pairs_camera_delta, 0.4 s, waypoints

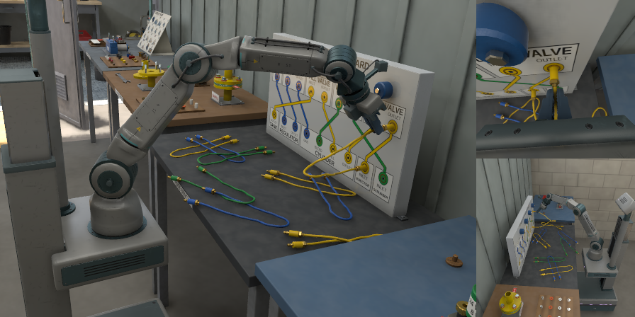R 360 -78 1200, 54 64 55, 41 36 -84, 5. Base. Camera 604, 4 -93 -37

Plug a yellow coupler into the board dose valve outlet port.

position x=+1 y=+0 z=+0 rotation rx=+0.0 ry=+0.2 rz=-0.1 grip=-5
